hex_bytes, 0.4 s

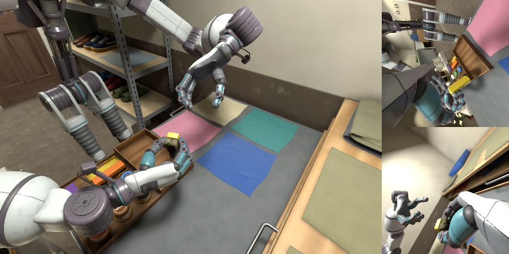R -60 378 379, 21 4 98, 98 5 -21, 29, tips 22 32 153, 30 81 154, 6 82 155. L 27 288 452, -10 55 -83, 94 -22 -27, 59, tips 22 -18 153, 30 -97 154, 5 -98 155. Base. Camera 606, -1 64 77, 100 2 0

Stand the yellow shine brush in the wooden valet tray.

87374861276A930915E2680080080080080080080080080094754AA8793169E57581C800800800800800800800800800800800800
